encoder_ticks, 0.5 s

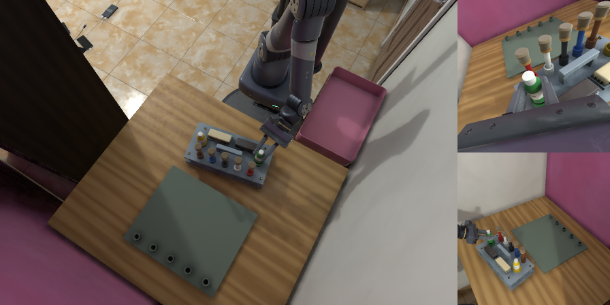R joints -39 27 125 -107 47 -32, 457 125 140, 83 -22 -51, -25 -97 0, 29. Torso joints 472. Base. Camera 824 168 1116, -31 -14 -94, -44 90 1
1599,2360,3465,835,2581,1687,29,472,0,0,2048

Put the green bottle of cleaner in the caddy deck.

1600,2392,3467,805,2592,1731,23,472,0,0,2048
